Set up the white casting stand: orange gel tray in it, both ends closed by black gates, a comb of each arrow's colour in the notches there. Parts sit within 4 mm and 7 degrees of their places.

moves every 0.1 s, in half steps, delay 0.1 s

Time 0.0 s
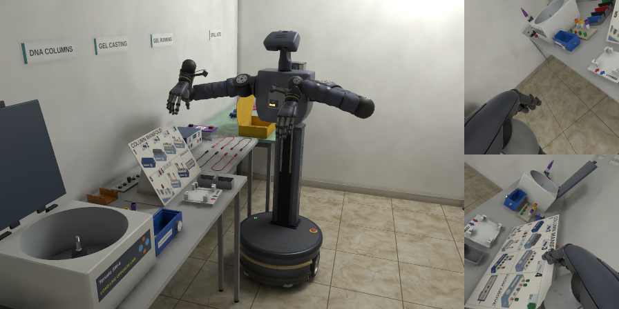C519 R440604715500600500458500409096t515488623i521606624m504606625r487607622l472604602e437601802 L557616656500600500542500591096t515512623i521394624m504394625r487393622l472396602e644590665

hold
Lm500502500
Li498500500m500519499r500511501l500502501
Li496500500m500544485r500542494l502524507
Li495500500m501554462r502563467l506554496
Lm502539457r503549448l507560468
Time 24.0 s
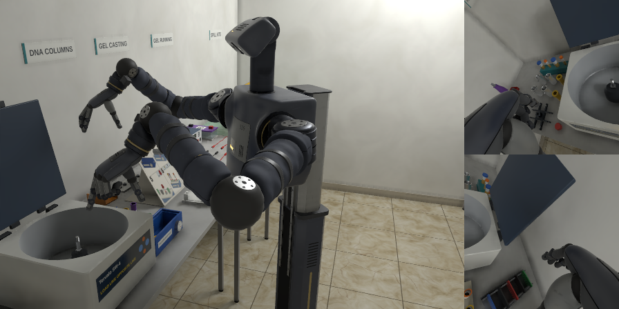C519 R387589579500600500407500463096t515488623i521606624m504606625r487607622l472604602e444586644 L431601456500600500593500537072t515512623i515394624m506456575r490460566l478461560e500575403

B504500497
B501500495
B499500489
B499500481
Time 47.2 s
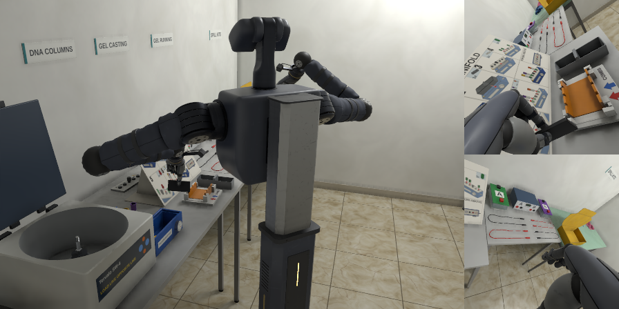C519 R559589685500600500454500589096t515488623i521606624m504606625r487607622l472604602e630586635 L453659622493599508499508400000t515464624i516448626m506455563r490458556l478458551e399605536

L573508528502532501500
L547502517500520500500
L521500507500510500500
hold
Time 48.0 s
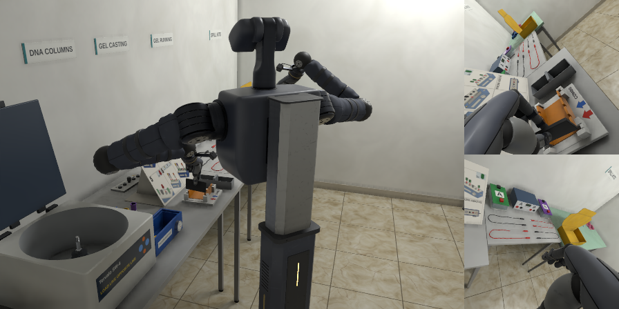C519 R559589685500600500454500589096t515488623i521606624m504606625r487607622l472604602e630586635 L464661627493599510483509402000t515464624i516448626m506455563r490458556l478458551e402608544

L501502503501490503500
L499504502
L500508500
L500512500
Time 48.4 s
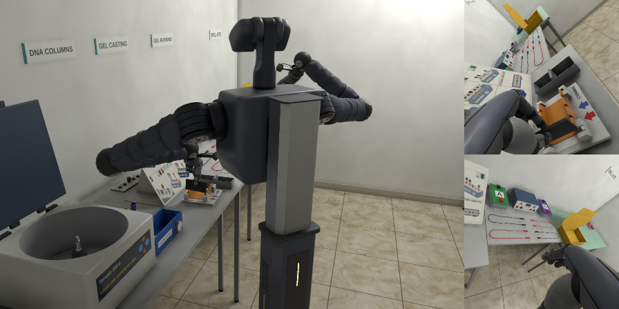C519 R559589685500600500454500589096t515488623i521606624m504606625r487607622l472604602e630586635 L464662627492599510487509401000t515464624i516448626m506455563r490458556l478458551e403610545

L500514500
L500514500
L503510499
L504506499t503487496i502512496r500499500
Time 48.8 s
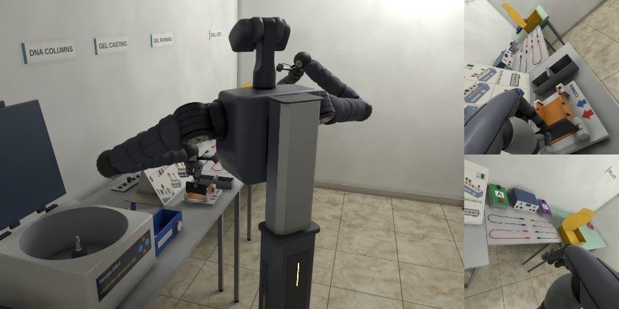C519 R559589685500600500454500589096t515488623i521606624m504606625r487607622l472604602e630586635 L464665627492599510487509401000t515464624i516448626m506455563r490458556l478458551e404611545

L503506499
L498512499499500497500
L494518500497500490500
L491520501497500484500
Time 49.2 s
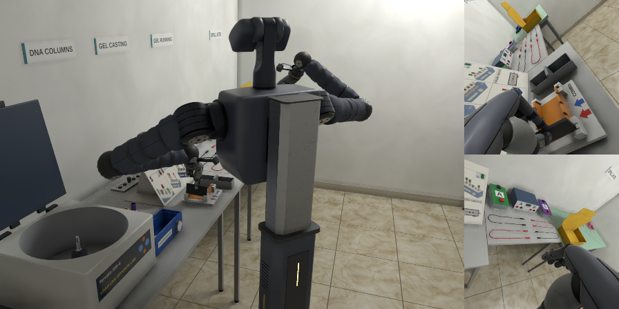C519 R559589685500600500454500589096t515488623i521606624m504606625r487607622l472604602e630586635 L464667627495599509487508401000t515464625i517448626m506455563r490457556l478458551e404612544

L493520502498500489500
L497520501
L500514500
hold
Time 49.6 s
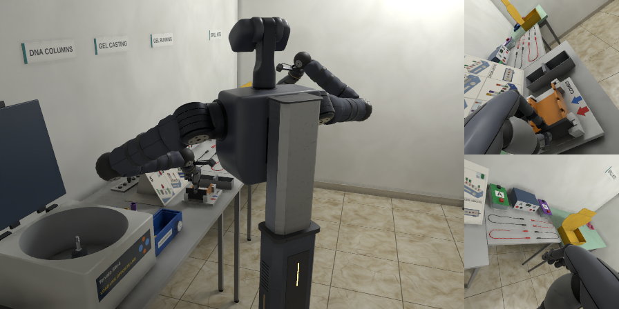C519 R559589685500600500454500589096t515488623i521606624m504606625r487607622l472604602e630586635 L464671627500600508488508401000t515464625i517448626m506455563r490457556l478458551e404613542

hold
hold
Lt502493498i501506498
L500498500t499500500i500499500
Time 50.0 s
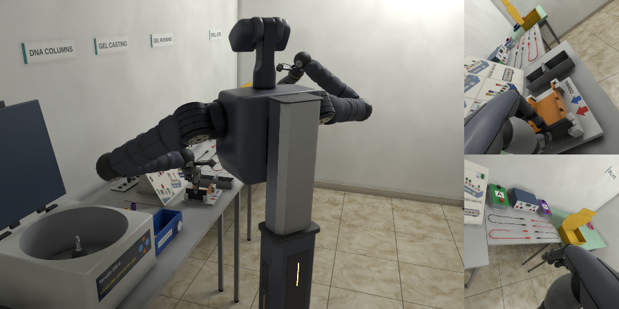C519 R559589685500600500454500589096t515488623i521606624m504606625r487607622l472604602e630586635 L464671627500600508488508401000t515464625i517448626m506455563r490457556l478458551e404613542

Lt500501500i500498500
Lt500502500i499497501
Lt500503499i499495500
L500498500t500507499i498487500m500501503r500501502l500501501
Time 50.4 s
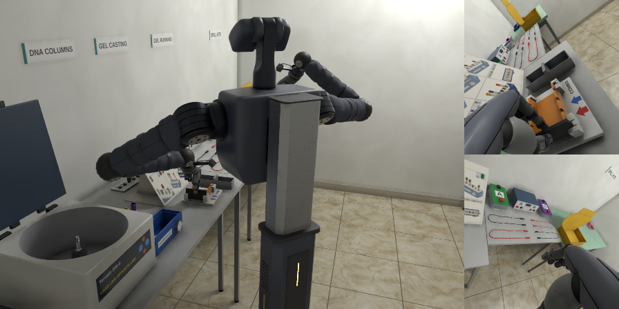C519 R559589685500600500454500589096t515488623i521606624m504606625r487607622l472604602e630586635 L464671627500600508488508401001t514467625i516447626m506455563r490457556l478458551e404613542

L500488500t501508499i499486499m500501507r500500504l501502505
L495472496500498500500t501504500i499490499m500501507r500501504l500501503
L479448488499488502500t501500500m500500503l501501505e482472491
L457426478501476504500t500498500m500500502r500503504l501501504e475462481
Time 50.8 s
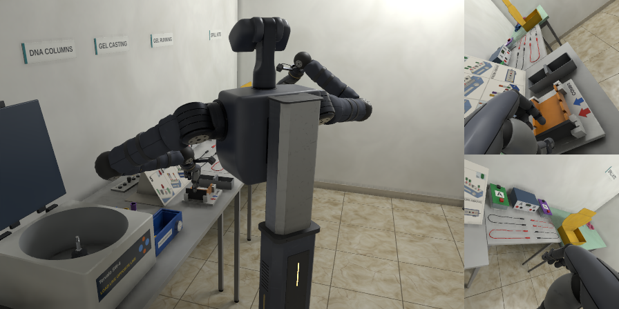C519 R559589685500600500454500589096t515488623i521606624m504606625r487607622l472604602e630586635 L462665626499600508492508401013t515474624i515434626m506456570r490458560l478460555e402610542

L431416463500462506500m500500502r500502504e473458463
L411418451500450506500l500500502e473456450
L400438447499444508500m500500502r500500502l500500501e478462448
L396464446497442509500m500500502r500500502e484472450
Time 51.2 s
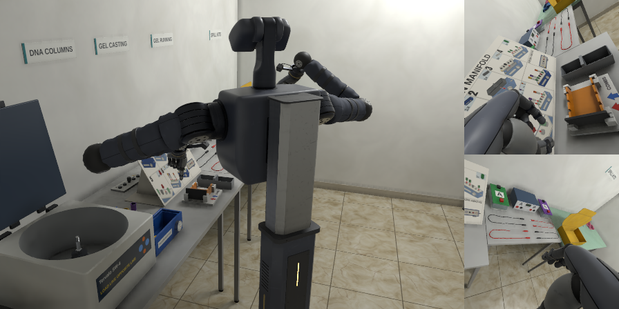C519 R559589685500600500454500589096t515488623i521606624m504606625r487607622l472604602e630586635 L444648617492599507525509404012t515472624i515434626m506457572r490460565l478460559e397601532

L396484446495442509500m500500502e489476454
L395496448495442509500m500500502e490478456
L395506448495442509500
L395512448494442506500
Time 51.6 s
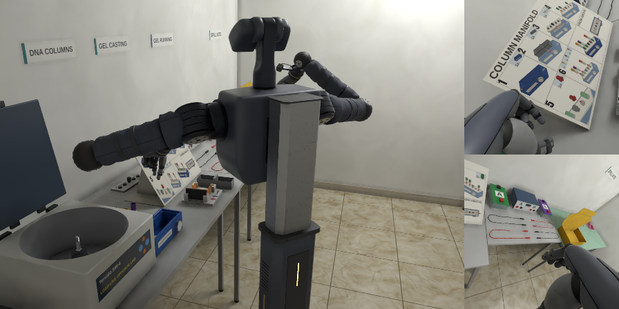C519 R559589685500600500454500589096t515488623i521606624m504606625r487607622l472604602e630586635 L421646605485599499563509423012t515472624i515434626m507457574r490460566l478461559e395596522

L395526448494442506500
L393544447494442506500
L395556448492442506500
L395562448490442505500e502504494
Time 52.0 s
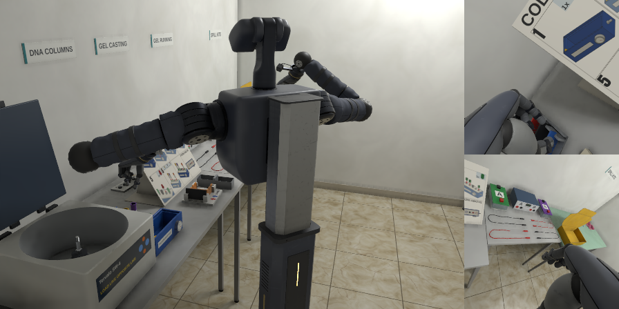C519 R559589685500600500454500589096t515488623i521606624m504606625r487607622l472604602e630586635 L398655593484598487590508456012t515472624i515434626m507457574r490460566l478461559e395595516

L400562452492446506500e501506503
L407556456492450504500
L431540467493462502500
L457524478497476501500
